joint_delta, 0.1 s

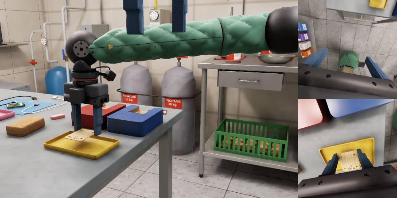R joints 85 2 -89 39 -92 85 -58, 1042 59 41, 0 3 -100, -100 -9 0, 55. L joints 105 48 -89 108 103 -99 61, 731 215 302, 0 0 -100, 0 -100 0, 110. Torso joints 634. Camera 520 576 299, 52 -82 -24, -85 -53 -1

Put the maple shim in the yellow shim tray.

R494489490485491496497497 L500500500500500499499500
